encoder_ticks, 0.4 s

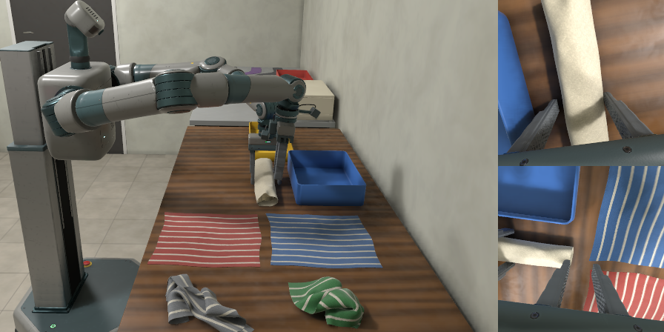R joints 111 32 -115 69 -66 89 33, 712 -287 128, -9 0 -100, -1 -100 0, 40. L joints 99 -4 -110 59 -71 77 -31, 689 -95 17, 0 0 -100, -100 1 0, 82. Torso joints 568. Base. Camera 593 -1603 676, 2 93 -37, 100 -1 2
3315,2410,744,2835,1296,3060,2424,40,3179,1999,797,2725,1235,2928,1701,82,568,0,0,2048

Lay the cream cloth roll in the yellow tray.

3315,2410,744,2835,1296,3060,2424,40,3179,1998,797,2723,1235,2929,1700,78,568,0,0,2048
